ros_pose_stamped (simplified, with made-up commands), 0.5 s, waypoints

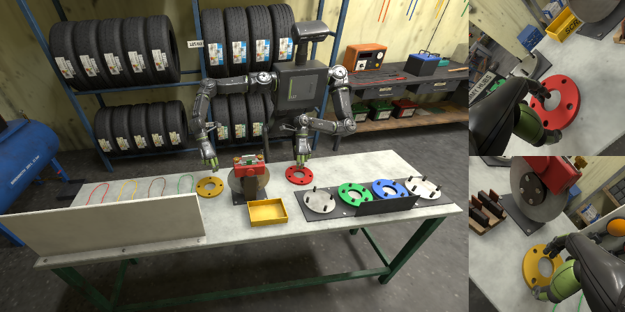R 418 -556 99, -1 1 -100, 95 32 0, 61, tips 15 9 124, 24 85 125, 6 85 125, -10 40 66, -21 39 60. L 414 -98 50, 6 0 -100, -98 17 -6, 60, tips 15 -9 125, 24 -85 126, 6 -85 126, -10 -40 66, -21 -39 59. Base. Camera 1281 -500 820, -79 5 -62, 11 99 -5
right_pose: {position: {x: 0.4182, y: -0.5564, z: 0.0985}, orientation: {x: -0.582, y: -0.813, z: -0.001, w: 0.005}}
right_gripper: {position: 0.0609}
right_thumb: {thumb_x: 0.0151, thumb_y: 0.0088, thumb_z: 0.1244}
right_index: {index_x: 0.0237, index_y: 0.0847, index_z: 0.1254}
right_middle: {middle_x: 0.0062, middle_y: 0.0848, middle_z: 0.1253}
right_ring: {ring_x: -0.0098, ring_y: 0.0401, ring_z: 0.0660}
right_little: {little_x: -0.0210, little_y: 0.0394, little_z: 0.0598}
left_pose: {position: {x: 0.4140, y: -0.0982, z: 0.0502}, orientation: {x: -0.644, y: 0.764, z: -0.020, w: 0.024}}
left_gripper: {position: 0.0605}
left_thumb: {thumb_x: 0.0150, thumb_y: -0.0091, thumb_z: 0.1247}
left_index: {index_x: 0.0240, index_y: -0.0846, index_z: 0.1261}
left_middle: {middle_x: 0.0060, middle_y: -0.0846, middle_z: 0.1256}
left_ring: {ring_x: -0.0099, ring_y: -0.0402, ring_z: 0.0660}
left_little: {little_x: -0.0212, little_y: -0.0388, little_z: 0.0595}
base: {forward: 0.0000, left: 0.0000, turn_left: 0.000}

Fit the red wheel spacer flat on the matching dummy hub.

right_gripper: {position: 0.0611}
right_thumb: {thumb_x: 0.0151, thumb_y: 0.0089, thumb_z: 0.1244}
right_index: {index_x: 0.0237, index_y: 0.0849, index_z: 0.1256}
right_middle: {middle_x: 0.0062, middle_y: 0.0850, middle_z: 0.1253}
right_ring: {ring_x: -0.0098, ring_y: 0.0400, ring_z: 0.0656}
right_little: {little_x: -0.0216, little_y: 0.0393, little_z: 0.0593}
left_pose: {position: {x: 0.4136, y: -0.0953, z: 0.0245}, orientation: {x: -0.645, y: 0.764, z: -0.020, w: 0.024}}
left_gripper: {position: 0.0594}
left_thumb: {thumb_x: 0.0150, thumb_y: -0.0107, thumb_z: 0.1247}
left_index: {index_x: 0.0240, index_y: -0.0838, index_z: 0.1260}
left_middle: {middle_x: 0.0060, middle_y: -0.0832, middle_z: 0.1256}
left_ring: {ring_x: -0.0100, ring_y: -0.0404, ring_z: 0.0663}
left_little: {little_x: -0.0206, little_y: -0.0388, little_z: 0.0594}
base: {forward: 0.0000, left: -0.0001, turn_left: 0.000}
